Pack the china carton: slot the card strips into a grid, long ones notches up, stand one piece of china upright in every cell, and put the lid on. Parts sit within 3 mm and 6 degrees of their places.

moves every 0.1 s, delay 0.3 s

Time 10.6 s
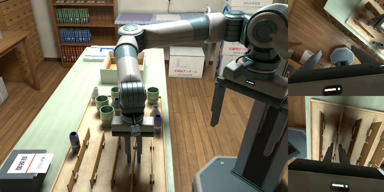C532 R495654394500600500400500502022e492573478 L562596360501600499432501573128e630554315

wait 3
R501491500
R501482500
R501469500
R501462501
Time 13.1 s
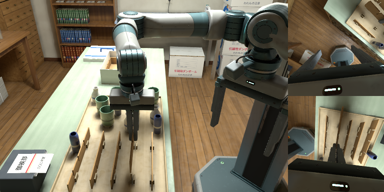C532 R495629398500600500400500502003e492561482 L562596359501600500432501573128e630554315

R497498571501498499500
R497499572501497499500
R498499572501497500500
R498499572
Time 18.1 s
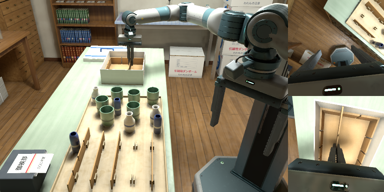C532 R484643570500600499400500504003e565573599 L562596360501600499432501573128e630554315

hold
R501498500
R501497500
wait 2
R501499500
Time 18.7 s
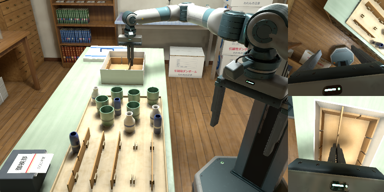C532 R484644570499600498400500504003e565573600 L562596360501600499432501573128e630554315

R501500500
R501502500
hold
R501501500501501500500
hold
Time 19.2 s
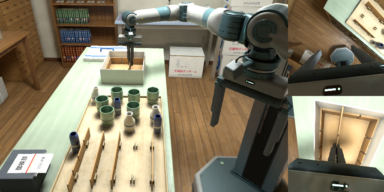C532 R484643570500600499400500504003e565573599 L562596360501600499432501573128e630554315

hold
hold
hold
R502504500
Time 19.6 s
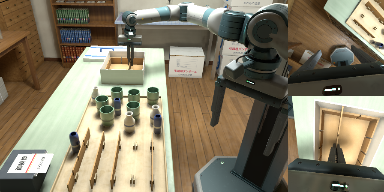C532 R484644570500600499400500504003e565573599 L562596360501600499432501573128e630554315

R502510500e498504499
R502516500e498505499
R501517500e499507499
R501518500
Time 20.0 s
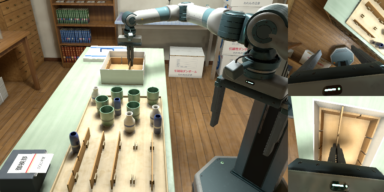C532 R484644570500600500400500505003e564573599 L562597360501600499432501573128e630554315

R501516500
R501514500
R501510500
R501506499
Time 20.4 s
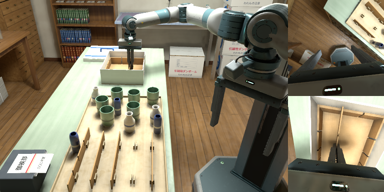C532 R484650570500600500400500505003e564574599 L562596360501600499432501573128e630554315

hold
hold
hold
R501498500499500500514
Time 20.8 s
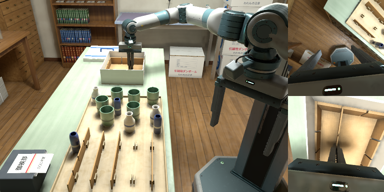C532 R484654570500600500400500505003e564575599 L562596360501600499432501573128e630554315

R501498500499500500510
hold
R502499500500500500500
hold
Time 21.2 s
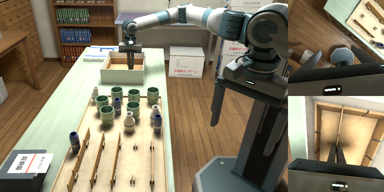C532 R484654570500600500400500505017e564575599 L562596360501600499432501573128e630554315

hold
R501490500
R501479500
R501464500e499496500
R501454500e501494501
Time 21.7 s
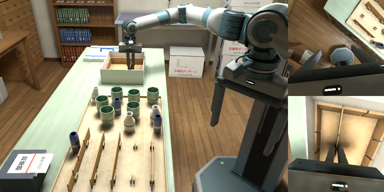C532 R484654570500600500400500505013e564575599 L562596360501600499432501573128e630554315

R501447500e499496500
R501446497
R497454480
R493466460
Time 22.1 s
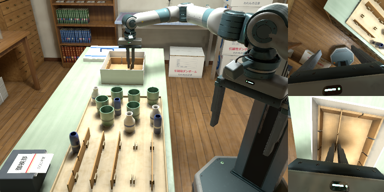C532 R484646570500600500400500505013e564574599 L562596360501600499432501573128e630554315

R489480442e462495486
R487490433e457496483
R486496430500499500500e454495480
R487498430500499500509e454494478
